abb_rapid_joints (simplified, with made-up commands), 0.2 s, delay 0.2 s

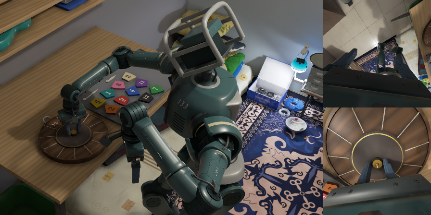R joints 63 48 -74 89 -108 84 -69, 494 -270 51, 0 0 -100, 95 32 0, 34. L joints 122 63 -85 118 -59 111 -118, 329 259 387, 0 0 -100, 0 -100 0, 110. Torso joints 375. Base. Camera 495 1154 1412, -20 -73 -65, -98 21 6
T_ROB_R: MoveAbsJ [62.8,47.7,-74.5,88.8,-107.8,84.4,-69.0], v10, fine, tool0;
T_ROB_R: g_MoveTo 34.4;
T_ROB_L: MoveAbsJ [122.5,62.7,-85.5,118.2,-59.5,111.1,-118.0], v10, fine, tool0;
T_ROB_L: g_MoveTo 110.0;
Set_torso [375.1];
Set_base [0.0,0.0,0.0];

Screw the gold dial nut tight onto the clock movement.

T_ROB_R: MoveAbsJ [65.3,48.3,-78.1,88.9,-106.0,82.7,-119.2], v80, fine, tool0;
Set_base [0.0,-0.1,0.0];
